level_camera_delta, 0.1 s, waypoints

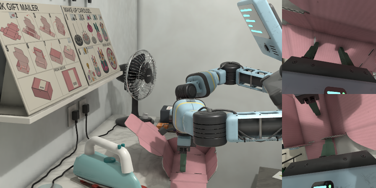R 168 497 1514, -14 88 -45, -98 -8 15, 0. L 166 543 1349, -1 100 0, 14 0 99, 66. Base. Camera 558, 0 20 98, 100 -1 0

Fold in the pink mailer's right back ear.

R472513460508504513500 L502514499500502501501 B501500500
